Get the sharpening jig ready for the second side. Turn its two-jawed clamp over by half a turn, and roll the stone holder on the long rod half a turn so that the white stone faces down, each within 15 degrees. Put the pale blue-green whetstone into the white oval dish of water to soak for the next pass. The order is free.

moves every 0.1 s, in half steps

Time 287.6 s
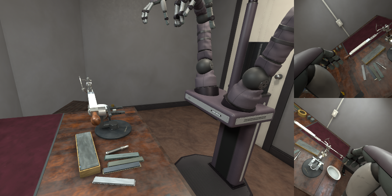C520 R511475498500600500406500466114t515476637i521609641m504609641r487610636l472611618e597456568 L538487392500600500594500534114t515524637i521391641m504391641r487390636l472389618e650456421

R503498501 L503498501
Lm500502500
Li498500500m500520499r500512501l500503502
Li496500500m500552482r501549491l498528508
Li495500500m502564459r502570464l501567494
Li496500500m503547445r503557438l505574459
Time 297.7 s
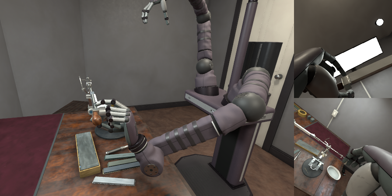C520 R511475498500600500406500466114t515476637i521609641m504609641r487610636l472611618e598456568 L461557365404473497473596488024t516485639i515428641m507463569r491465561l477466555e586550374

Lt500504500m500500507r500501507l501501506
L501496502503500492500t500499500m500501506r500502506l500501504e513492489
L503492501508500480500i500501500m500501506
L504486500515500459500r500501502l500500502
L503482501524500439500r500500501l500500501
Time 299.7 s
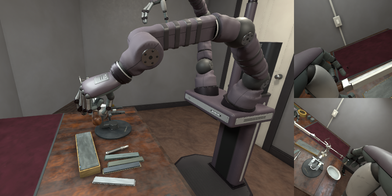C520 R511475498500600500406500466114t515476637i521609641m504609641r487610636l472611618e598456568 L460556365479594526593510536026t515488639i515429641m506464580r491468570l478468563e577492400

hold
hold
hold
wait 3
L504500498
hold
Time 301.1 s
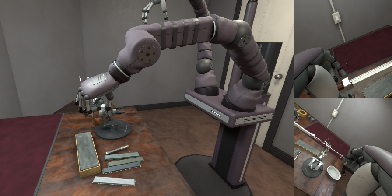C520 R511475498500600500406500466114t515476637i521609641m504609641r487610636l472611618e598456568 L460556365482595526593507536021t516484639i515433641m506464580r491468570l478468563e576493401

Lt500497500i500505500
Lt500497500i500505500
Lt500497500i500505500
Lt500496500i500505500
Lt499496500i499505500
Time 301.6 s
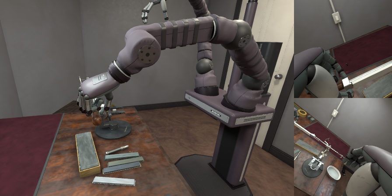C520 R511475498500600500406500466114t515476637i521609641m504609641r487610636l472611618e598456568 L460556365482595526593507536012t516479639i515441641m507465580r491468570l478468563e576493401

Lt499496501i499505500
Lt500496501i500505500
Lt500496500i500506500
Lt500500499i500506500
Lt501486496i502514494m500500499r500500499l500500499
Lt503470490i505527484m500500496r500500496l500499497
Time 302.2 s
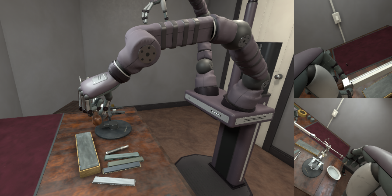C520 R511475498500600500406500466114t515476637i521609641m504609641r487610636l472611618e598456568 L460556365482595526593507536006t515477639i515447641m507465579r491468570l478468562e576493401

Lt504457482i507538474
Li507537476m500500496r500500496l500499497
L504496503498500505500m500500496r500499496l500499497
L504498503495500513500t504459483m500500496l500499497
L506498504490500529500m500500496r500499497l500499497
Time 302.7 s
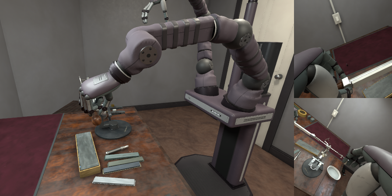C520 R511475498500600500406500466114t515476637i521609641m504609641r487610636l472611618e598456568 L460556365480595525593510536003t515474639i515447640m507464573r491467563l478467557e577492400

L512500505483500546500i507539475m500500496r500499497l500499497
L514502506478500560500
L517506507475500566500t504462484m500499496r500499497l500499497
L519508506474500569500e594532393
L517508507474500569500i507542474m500499498r499498498
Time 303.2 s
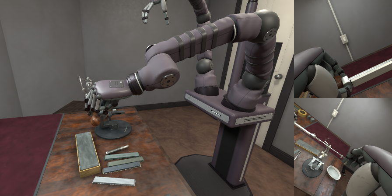C520 R511475498500600500406500466114t515476637i521609641m504609641r487610636l472611618e598456568 L461557365447584512582547532002t516471638i515444641m507463566r491465558l477465553e592487390

L514506506473502571500t503465486i508543473m500499499
L512504505474502573500
L512504505475502575500t502469487i508546471
L511504504477502576500
L511506504477502576500
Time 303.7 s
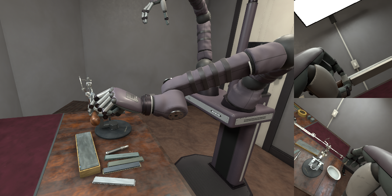C520 R511475498500600500406500466114t515476637i521609641m504609641r487610636l472611618e597457568 L461558365415553499552584518001t516468638i514442641m507462566r490464557l477465552e603507371

L509506505477502576500
L509508505475502575500
L507512505475502575500
L506514504474502573500
L504514504475502571500
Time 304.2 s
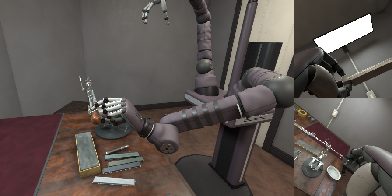C520 R511475498500600500406500466114t515476637i521609641m504609641r487610636l472611618e597457568 L461557364400506495506600501002t516469638i515442641m507462566r490464557l477465552e599536366

L503512505477502562500
L502510508483502551500
L502506508488502535500t502469488i508546470
hold
L502500504496500511500
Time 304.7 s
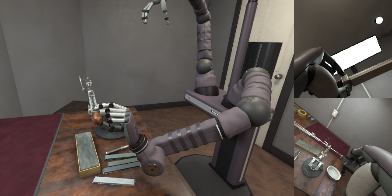C520 R511475498500600500406500466114t515476637i521609641m504609641r487610636l472611618e598457568 L461558365403475497475596489002t516469638i515442641m507462566r490464557l477465552e589553372

hold
hold
hold
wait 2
L504494503t501469488i508547469
L502492504
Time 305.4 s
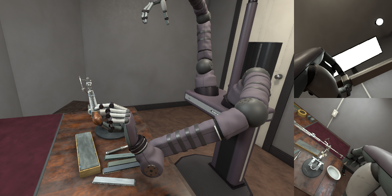C520 R511475498500600500406500466114t515476637i521609641m504609641r487610636l472611618e598457568 L461558365404473497474596488002t516469638i515442641m507462566r490464557l477465552e588554373

hold
hold
hold
hold
Rt517510503i501507498m500503500
Rt549538501i502522491m500513499r499509499l499502499
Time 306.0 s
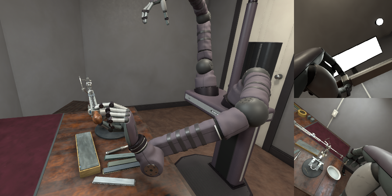C520 R511475498500600500406500466114t527482640i522614639m504612641r487610636l472611618e598457568 L461558365404473497474596488002t516469638i515442641m507462566r490464557l477465552e588554373

Rt568576483i504533484m500538492r498523495l497505497
Rt548601458i504534478m500547484r496536486l492514490
Rt496602447i503524482m500537482r496534482l489523480 Lt501470489i509547468
Rt474566462i502515486m500518487r497523484l491519483
Rt479526485r498512489l495511488
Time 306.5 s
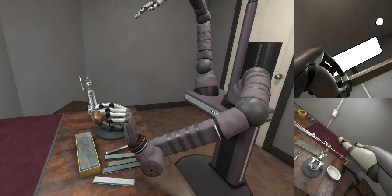C520 R511475498500600500406500466032t568614584i527657612m504665621r482657616l460634599e598457568 L461558365404473497474596488002t516469638i514442641m507462566r490464557l477465552e588554373

Rt492503500i497493508m500495504r499504496l498502497
Rt497486510i489457530m499456523r501476517l499495505
Rt489469515i488416534m500394508r504418524l504457523
Rt477454510i493409519m502386462r508382482l513411507
Rt464448495i499435501m504428440r508409439l518409461
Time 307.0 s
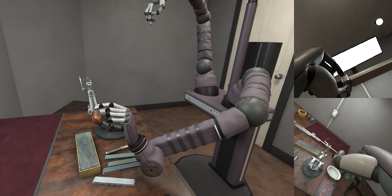C520 R511475498500600500406500466000t546577599i514564647m505544610r489548617l468560615e598457568 L461558365404474497474596488002t516469638i514442641m507462566r490464557l477465552e588554373

Ri501471496m502478459r504463438l513448444
Rt484482495i501489496r501496470l506489462
Rt495494498i501494497m500499497
R501500502t497496498m500499497l500500497 Lt500475492i507540477
R491504495497496504500 Lt500490498i503517494
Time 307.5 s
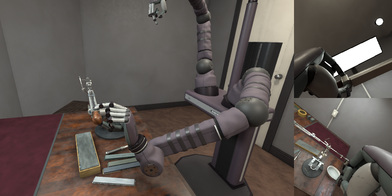C520 R511475498500600500406500466000t523547590i516543641m506535583r491532571l478531563e598457568 L461558365404473497474596488003t516470638i515443641m507462566r490464557l477465552e588554373

R476512487495492507500m500499497l500500499 Lt500501500i500499500
R446524471490484512500m500500497 Lt500502500i499496500
R418536456485476519500 L504496503t500503499i499494499
R397546444480470523500 L514500502t500514500i500485499m500502506r500502505l500502504
R384552437478466527500 L530504501500500500500t500528500i501476499m500503509r501504508l500503506
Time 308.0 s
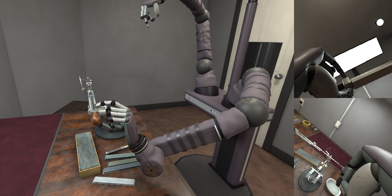C520 R497481490491599491412488454000t522546589i516543641m506535580r491532571l478531563e594456566 L462557365404472497473596488020t516483639i514430641m507464569r490465560l478466555e588554373

R377556436477464529500 L561510497501500497500t500526500m500502509r501504508l500503507
R373558433475464530500 L590510489503500492500t499513500m500500507r500501507l500501506
R372558434475464530500 L608494471506500481500t499501500i500498500m500500505e609440437
R372558434475466530500 L612470451510500471500t500498501r500500503l500500502
R374560435476468532500 L601444433514500460500
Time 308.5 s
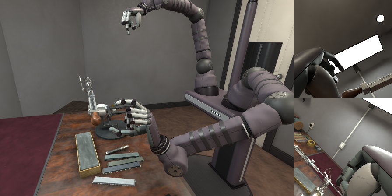C520 R472492474478593472430465437000t522546589i516543641m506535580r491532571l478531563e581456557 L480557360402483495483598492045t515501639i515416640m507465579r491468570l478468562e605545364

R374568435476474532500 L586426422517502454500m500500501l500500501
R381580436477484531500 L576416415519502448500
R391594438479496530500 L569412414520500446500
R408612440484512530500 L565414419519500448500
R428624444485528528500 L558422427517498454500
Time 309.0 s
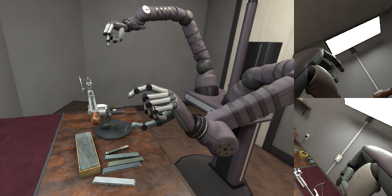C520 R449510460462583458443444439000t522546589i516543641m506535580r491532571l478531563e561462548 L494543343402518496518598506045t515501640i515416640m507465580r491468570l478468563e627512362

R450632449487540524500e456520419 L545440442514498464500
R470632452490550521500e473514395 L532456460510498475500
R485630461494558519500e481516376 L519474475505500484500
R496630469497568517500e484524363 L512484488
R505630475498574514500
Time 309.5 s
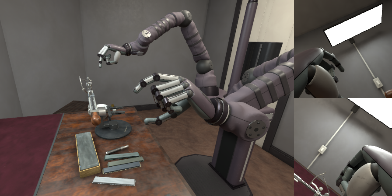C520 R443535451440574471434433466000t522546589i516543641m506535580r491532571l478531563e555466529 L499537336405532497532594511045t515501640i515416640m507465580r491468570l478468563e633497369

R511632477499576512500
R514634478500578509500
R511634477500578509500
R509636478500578509500
R506638477498576510500
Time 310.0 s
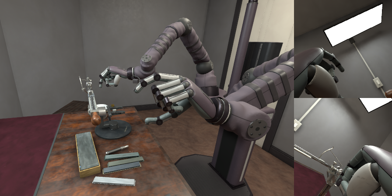C520 R443561448428569505431428502000t522546589i516543641m506535580r491532571l478531563e549480500 L500537336406533497532594511045t515501640i515416640m507465580r491468570l478468563e634497369

R500632482497566508500
R489618492498552505500
R481592503499536503500
R478564509
R482536509
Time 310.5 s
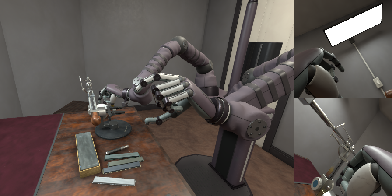C520 R440580448431567526437426523000t522546589i516543641m506535580r491532571l478531563e542505483 L500537336406533497532594511045t515501640i515416640m507465580r491468570l478468563e634497369

R489516505
hold
hold
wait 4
R503496505 L500498504
hold
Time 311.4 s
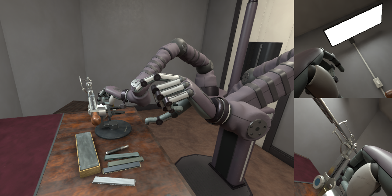C520 R439582448431567526437426523000t522546589i516543641m506535580r491532571l478531563e541507483 L500537336406533497532594511045t515501640i515416640m507465580r491468570l478468563e634497369

hold
L500498504
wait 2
R494502505 L501498502
R484506508
R474510511501500502500
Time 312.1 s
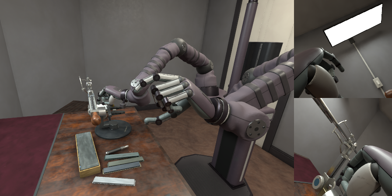C520 R438582449431567526437426523000t522546589i516543641m506535580r491532571l478531563e541508483 L499537336406533497532594511045t515501640i515416640m507465580r491468570l478468563e633497369

R470512512
R472510511499500503500
R480510510
R487518506
R496528504
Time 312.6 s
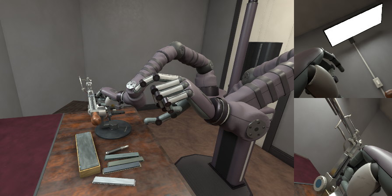C520 R433585450430567526438425523000t522546589i516543641m506535580r491532571l478531563e539512483 L499537336406533497532594511045t515501640i515416640m507465580r491468570l478468563e633497369

R499532503
R502530504500498500500
R502522504500488500500
R500520509499472498500
R498516514501452497500i500497499
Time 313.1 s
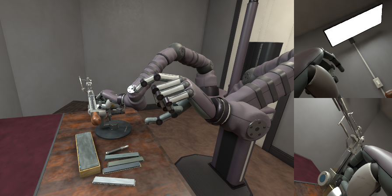C520 R433588450428566522438424520000t522546589i515545642m506535580r491532571l478531563e539513483 L500537336405532497532594511045t515501640i515416640m507465580r491468570l478468563e633497369

R499516516501436497500i501496499
R498516519501424497500
R498518519501420497500i500497499
R498518519502416495500
R497520517504416494500i500499500
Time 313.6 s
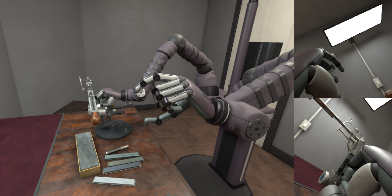C520 R432587451425564486437423489000t522546589i516541640m506535580r491532571l478531563e539501490 L499537336405533497532594511045t515501640i515416640m507465580r491468570l478468563e633497369

R496520515504416494500
R496520515502416495500
R495520513502416495500i500500501
R495520513503418496500
R495520512503428496500i500501501
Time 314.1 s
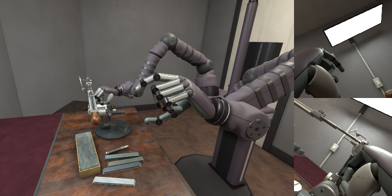C520 R432587452444565449453424456000t522546589i516541641m506535580r491532571l478531563e529501507 L499537337405533497532594511045t515501640i515416640m507465580r491468570l478468563e633497369

R495520509503442496500
R498510505504462496500i500501500
R499498503
R500484500
R500474500501500497500i500499499
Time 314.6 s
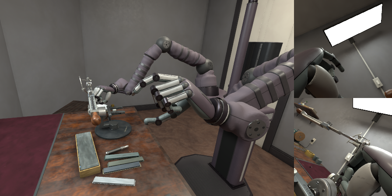C520 R432587452460566437465425444000t522546589i516543641m506535580r491532571l478531563e525505515 L499537336406533497532594511045t515501640i515416640m507465580r491468570l478468563e633497369

R504474498500514500500
R506480499498530501500
R509490496498552501500e530458470
R510496493500568500500e532460466
R513498489502580499500e535466454
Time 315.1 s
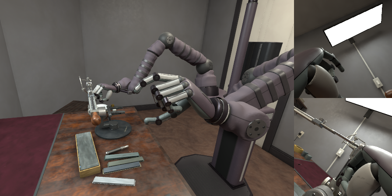C520 R432584451446565447453424454000t522546589i516541640m506535580r491532571l478531563e529498512 L499537336406533497532594511045t515501640i515416640m507465580r491468570l478468563e633497369

R514502488501584497500e531482449
R515502486501588497500e521500447
R514504484501592497500e517520436
R512504483501598497500e515540421
R511504481500600496500
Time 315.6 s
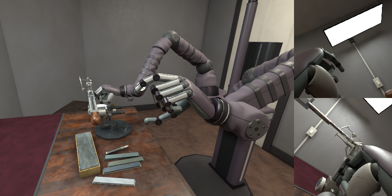C520 R432583451425565486436424489000t522546589i516542640m506535580r491532571l478531563e534498501 L499537336406533497532594511045t515501640i515416640m507465580r491468570l478468563e633497369

R509504482500594496500
R507506488500580496500
R507506492502560495500
R505504497500536496500
R505502502501518497500
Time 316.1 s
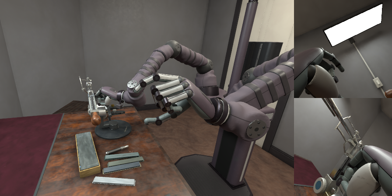C520 R433584450429566523437425522000t522546589i515544641m506535580r491532571l478531563e535511489 L499537336406533497532594511045t515501640i515416640m507465580r491468570l478468563e633497369

hold
hold
hold
hold
R501512502
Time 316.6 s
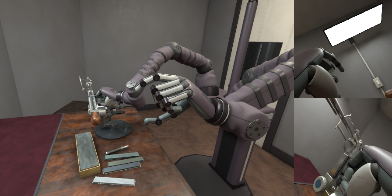C520 R433584450430567526437425523000t522546589i516543640m506535580r491532571l478531563e535513488 L499537336406533497532594511045t515501640i515416640m507465580r491468570l478468563e633497369

R501526502
R501534502
R499530503498498501500
R501522506500488500500
R502520508500472500500
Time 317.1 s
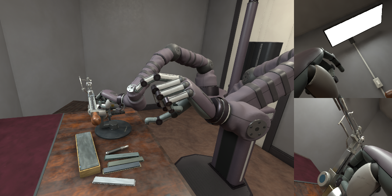C520 R433588450428566524438425521000t522546589i515545641m506535580r491532571l478531563e534515487 L500537336405532497532594511045t515501640i515416640m507465580r491468570l478468563e633497369

R500518513499452498500
R499516516501434497500i501496500
R498516519501424497500
R498518519502420495500i500497500
R497520517502418495500
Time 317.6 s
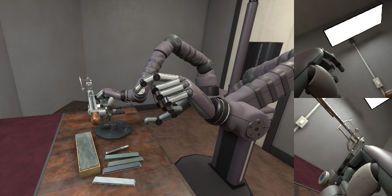C520 R432587451424564491436424492000t522546589i516541641m506535580r491532571l478531563e534503496 L499537336405533497532594511045t515501640i515416640m507465580r491468570l478468563e633497368

R497520517502416495500
R497520517502416495500
R495520516502416495500
R495520516503416496500i500501500
R494520514503418496500
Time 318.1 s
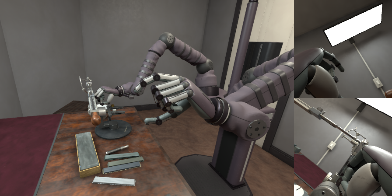C520 R432587451441565452450424459000t522546589i516541640m506535580r491532571l478531563e528499512 L499537336405533497532594511045t515501640i515416640m507465580r491468570l478468563e633497368

R495520513503428496500
R496520511503442496500i500502501
R497510508504462496500
R500496504
R500484500
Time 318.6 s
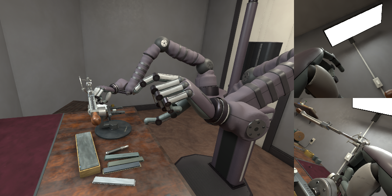C520 R432587452459566437464425444000t522546589i516544641m506535580r491532571l478531563e522505524 L499537336406533497532594511045t515501640i515416640m507465580r491468570l478468563e633497368

R501472502
R508460507i500499499
R518452518498504501500
R541454533496516502500
R564460544497530504500
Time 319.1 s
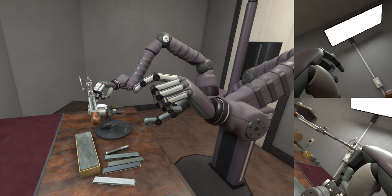C520 R435580455457566438462425446000t522546589i516542640m506535580r491532571l478531563e525498526 L499537336406533497532594511045t515501640i515416640m507465580r491468570l478468563e633497369

R586478547497544504500
R596496546497554504500
R601512546497560504500
R602520548497564504500
R599528547497564504500
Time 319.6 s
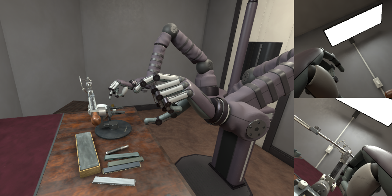C520 R452579465435562456448422466000t522546589i516542640m506535580r491532571l478531563e534485524 L499537336405533497532594511045t515501640i515416640m507465580r491468570l478468563e633497369

R593538543500560504500
R570550534501544502500
R545558523501528502500
R521552512
R507540505
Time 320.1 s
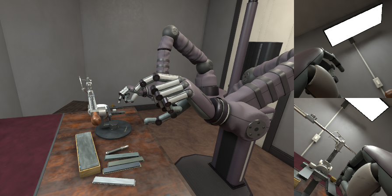C520 R462589471426561473442421479000t522546589i516542640m506535580r491532571l478531563e534489515 L499537336406533497532594511045t515501640i515416640m507465580r491468570l478468563e633497369

hold
R502510504
hold
hold
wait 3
R503500501
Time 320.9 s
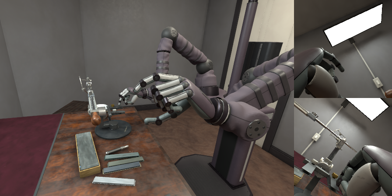C520 R462591471426561473442421479000t522546589i516542640m506535580r491532571l478531563e532491514 L499537336406533497532594511045t515501640i515416640m507465580r491468570l478468563e633497369

R501504502
R501508502
R500514504
R501520506492500497500
R500524509482500495500i500500501
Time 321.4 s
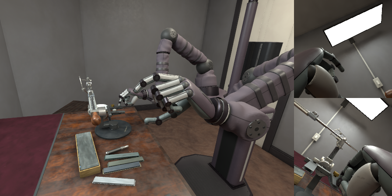C520 R463593471426561472442421481000t522546589i516543640m506535580r491532571l478531563e531493514 L499537336405533497532594511045t515501640i515416640m507465580r491468570l478468563e633497369

R500534509470500493500
R500542509459502494500
R501550506453502494500
R503548501449504496500i500495498
R508536498447504497500
